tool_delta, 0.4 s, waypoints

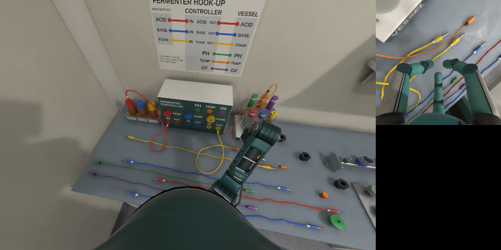R 298 592 303, 28 96 -8, 13 -12 -98, 24, tips 0 -20 152, 17 10 152, -17 10 152. Base. Camera 695, 0 79 61, 100 0 0

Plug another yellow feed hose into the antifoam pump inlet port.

R530530557507472527501t500500500i501501500m500500500 B500500500
